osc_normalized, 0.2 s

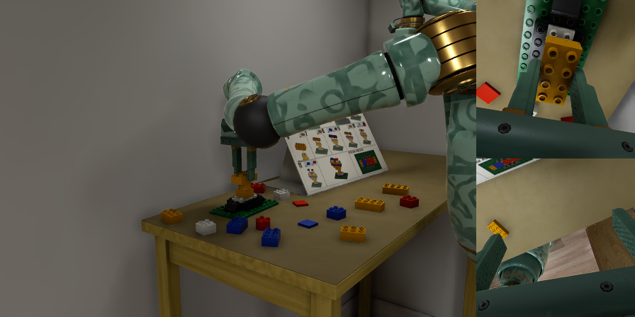R 541 -362 1135, 0 0 -100, 0 -100 0, 110. L 570 264 889, 0 0 -100, 96 27 0, 30. Base. Camera -269 876 1134, 80 -57 -19, -58 -81 -2

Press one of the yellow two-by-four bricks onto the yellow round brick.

[0.000, 0.000, 0.000, 0.000, 0.000, 0.000, -1.00, 0.000, 0.000, 0.000, 0.000, 0.000, 0.000, 0.63, 0.000, 0.000, 0.000]
